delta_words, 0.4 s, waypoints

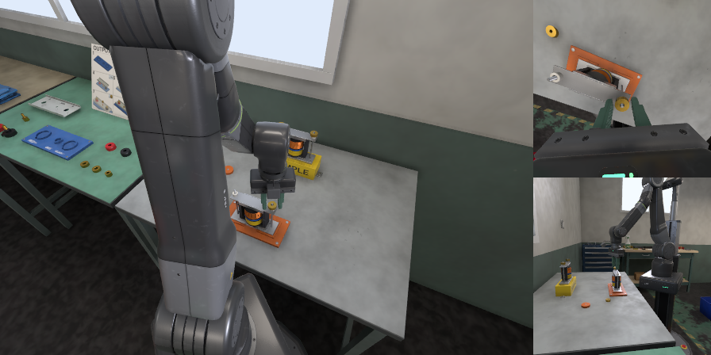R 15 573 437, 1 100 0, 100 -1 5, 32. Base. Head -27 47. Camera 1508, 0 73 69, 100 0 0

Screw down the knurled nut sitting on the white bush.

R near 1 ccw 28 B500500500 E501500
